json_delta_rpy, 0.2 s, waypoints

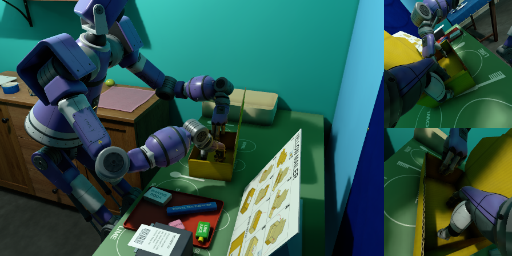R 498 14 777, 1 0 -100, 49 87 1, 71, tips 15 4 124, 23 89 125, 6 91 125, -10 41 65. L 485 176 806, 1 -7 -100, -6 100 -7, 12, tips 15 -32 123, 24 -59 124, 7 -59 124, -10 -43 56. Base. Camera 679 -955 1461, -23 85 -47, 97 25 -2

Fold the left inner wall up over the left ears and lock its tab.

{"right": {"position": {"x": -2.0, "y": -1.4, "z": -12.5}, "rotation": {"roll": -0.5, "pitch": 0.7, "yaw": 0.1}, "grip": 0.71, "thumb": {"thumb_x": 0.0, "thumb_y": 1.6, "thumb_z": 0.3}, "index": {"index_x": 0.1, "index_y": -0.1, "index_z": 0.0}, "middle": {"middle_x": 0.4, "middle_y": -1.4, "middle_z": 0.8}, "ring": {"ring_x": 0.0, "ring_y": 0.0, "ring_z": -0.3}}, "left": {"position": {"x": 0.2, "y": 3.8, "z": -2.9}, "rotation": {"roll": -4.6, "pitch": 0.3, "yaw": 0.0}, "grip": 0.00, "thumb": {"thumb_x": 2.8, "thumb_y": -27.7, "thumb_z": -11.8}, "index": {"index_x": -1.8, "index_y": 10.6, "index_z": -3.5}, "middle": {"middle_x": -0.9, "middle_y": 11.6, "middle_z": -3.9}, "ring": {"ring_x": 0.0, "ring_y": 0.8, "ring_z": 0.7}}, "base": {"forward": 0.0, "left": 0.1, "turn_left": 0.0}}
